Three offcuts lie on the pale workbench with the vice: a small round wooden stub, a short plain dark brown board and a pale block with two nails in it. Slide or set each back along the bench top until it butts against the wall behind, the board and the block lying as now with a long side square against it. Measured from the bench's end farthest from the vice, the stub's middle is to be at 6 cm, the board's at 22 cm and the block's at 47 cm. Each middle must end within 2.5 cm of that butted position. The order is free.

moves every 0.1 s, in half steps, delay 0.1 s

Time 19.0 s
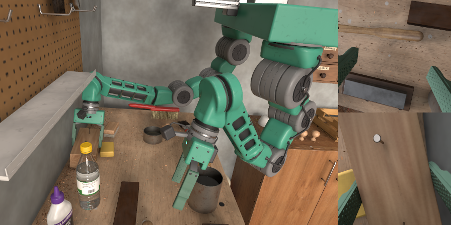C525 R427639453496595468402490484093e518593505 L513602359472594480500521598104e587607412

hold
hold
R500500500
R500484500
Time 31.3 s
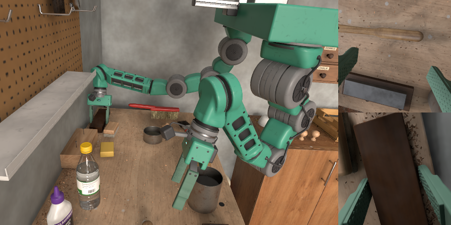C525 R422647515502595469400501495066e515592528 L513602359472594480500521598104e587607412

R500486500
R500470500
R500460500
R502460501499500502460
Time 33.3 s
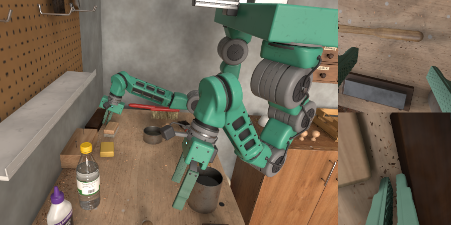C525 R426650516468594489405468497008e539609524 L513602359472594480500521598104e587607412

R473500499
R480498497
R488498497
hold
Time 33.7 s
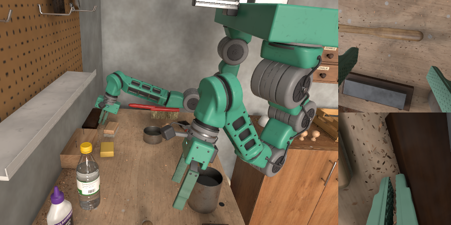C525 R423650516469594489405468497007e536607524 L513603359472594480500521598104e587607412

hold
R503496511499506502500
R513492528497512503500
R516492563495522503500
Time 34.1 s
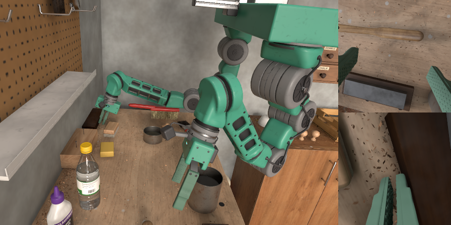C525 R424649518467594489406467501008e538608524 L513602358472594480500521598104e587607412

R515498589493530502500
R508498604493536502500
R503496607493536502500
R503498609493536502500
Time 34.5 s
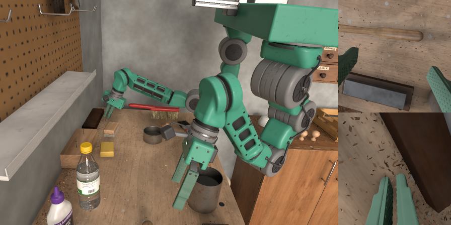C525 R426649538464593493409466524008e541609529 L513602359472594480500521598104e587607412

R500500606493536502500
R484500589496530501500
R465500567498522501500
R443500540
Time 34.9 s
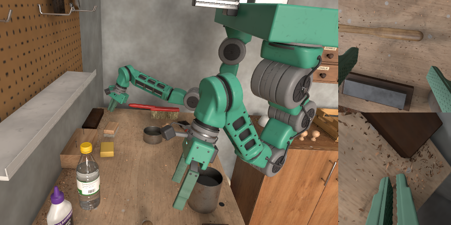C525 R423649556461592497417467544008e537608534 L513602359472594480500521598104e587607412

R437502518500504500500
R444502493
R459504476
R481504466
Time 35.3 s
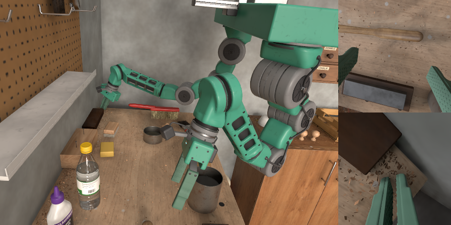C525 R412649557462592498417467546008e527603536 L513602359472594480500521598104e587607412

R495502465
R501500465
R501500465
R499500466
